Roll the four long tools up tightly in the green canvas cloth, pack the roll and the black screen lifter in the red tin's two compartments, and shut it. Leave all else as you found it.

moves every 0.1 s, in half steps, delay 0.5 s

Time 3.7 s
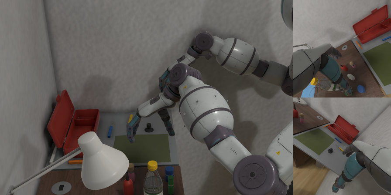C528 R531718680500600500401500489119t521486652i530630654m506630655e658704664 L498703567500600501599500510119t521513652i530370654m506370654e566677465

hold
R506508494500502500500t500503501i500497501m500496500
R516518482500506500500t500507501i500493501m500493500
R530532468500512500500t500510501i500490501m500490500
R542542456500516500500t500510500i500490500m500490500
R550552448500520500500t500510500i500491500m500490500
R554558444500522500500t500510500i500491500m500490500
R554560442500522500500t500510500i500490500m500489500e575506423
R552560444500522500500t500511500i500490500m500489500e588482465
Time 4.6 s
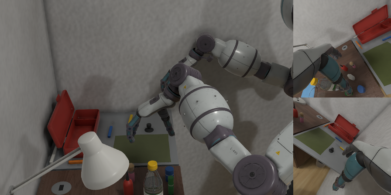C528 R534722677500600500400500494108t521494653i530621655m506623654e662706659 L498703567501600501599499510119t521513652i530370654m506370654e566677465

R548560450502520500500t500511500i500490500m500489500e586468495
R542558458500518500500t500510500i500490500m500489500e570468505
R530552468500516500500t500510500i500489500m500489500e548474508
R518540480500510500500t500509500i500489500m500490500e528484504
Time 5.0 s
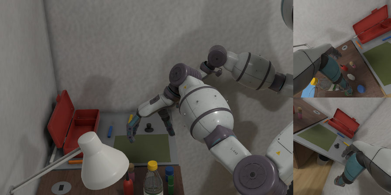C528 R547736663500600500401500512078t521508653i530607655m506607654e677709641 L498703567501600501599499510119t521513652i530370654m506370654e566677465

R508522490500506500500t500509500i500494500m500495500e514496492
R504512496t500508500i500494500m500495500
Rt500503500m500496500
Rt500499500i500498500m500499500
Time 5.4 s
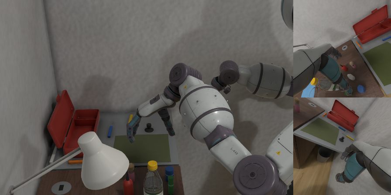C528 R555746656500600500403500524055t521520653i530595655m506595655e692703641 L498703567501600501599499510119t521513652i530370654m506370654e566677465

Rt500504499i500496499m500498499
R500500498t500501500i500499500m500499500
R498500496t500504499i500497499m500498500 B500499498
R496500490500498500500t501507499i500495499m500497500 B501498496
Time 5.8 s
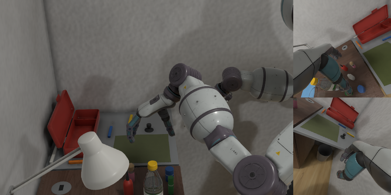C528 R556749654500600500404500526037t521529653i530586655m506587655e694702640 L498703567500600501599499510119t521513652i530370654m506370654e566677465

R496500488t500500501i500501500m500500501 B501497494
R494500484500496500500t500498501m500501500 B502496493
R492500478 B502494491
R490500474500496500500 B502493490
R488500472498494500500t500499500 B502493488
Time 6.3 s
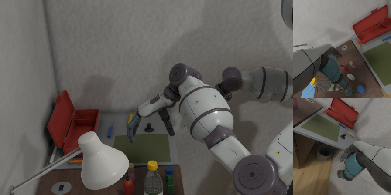C528 R556749654500600500404500526029t522533652i530582654m506584654e694703640 L498703568500600501600499510119t521513652i530370654m506370654e566677465

R488500468498494500500 B503492486
R488500464500494500500 B503491484
R486502460500492500500 B504491483
R484500458500492500500 B504490482
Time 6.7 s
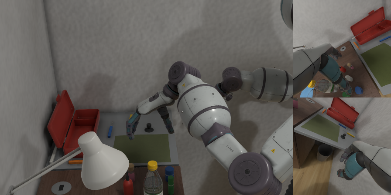C528 R556749654500600500404500526033t522531653i530585654m506585654e694704639 L497703574501600501600499507119t521513652i530370654m506370654e562677470

R484500456500492500500 B504489481
R484500452500492500500 B504488480
R484502450500492500500 B504488479
R482500448500492500500 B504487478
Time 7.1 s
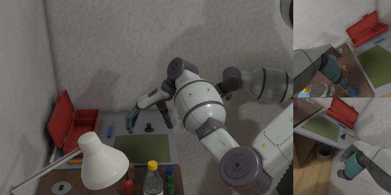C528 R556749654500600500403500526034t522531653i530585654m506585654e694705640 L497703583501600501600499503119t521513652i530370654m506370654e557677477

R480500446498490500500 B505487477
R480500446498490500500 B505486477
R480502446500490500500 B505486476
R480500444500490500500 B505486476
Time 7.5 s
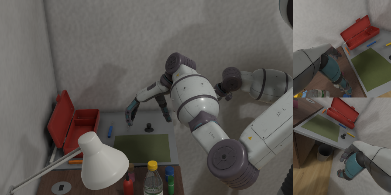C528 R556749654500600501403500526034t522531653i530585654m506585654e693707639 L497703599501600500600499496119t521513652i530370654m506370654e550677488

R480500442500490500500 B505486476
R480500440498490500500 B505486476
R482500442500492500500 B505486476
R480500444500492500500 B504486476
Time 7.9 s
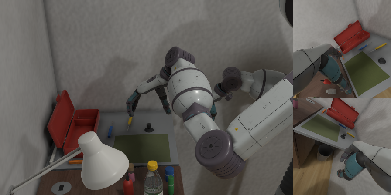C528 R556749654500600500403500526034t522531653i530585654m506585654e693709639 L497703613501600500600499490119t521513652i530370654m506370654e543677501

R480500446500490500500 B504486476
R482500446498490500500 B505487477
R484500448498492500500 B505487478
R482500448500492500500 B504487478
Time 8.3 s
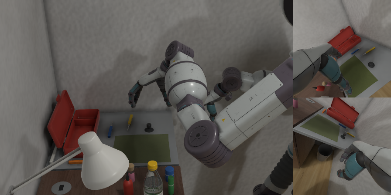C528 R556749654500600500403500526034t522531653i530585654m506585654e692711637 L500703630501600500599499483119t521513652i530370654m506370654e537677514

R482500450500490500500 B504488479
R484500454500492500500 B504489480
R484500458500492502500 B504489481
R484500458500492500500 B504490483
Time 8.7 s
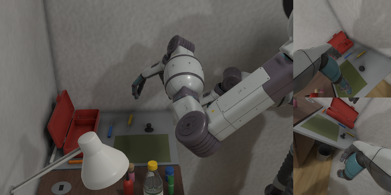C528 R556749655500600500404500526034t522531653i530585654m506585654e692713636 L503703646501600500597500476119t521513652i530370654m506370654e532677528

R486500464498494500500 B503491484
R488500466498496500500 B503492485
R490500470500496500500 B503492487
R490500472500494500500 B502493489
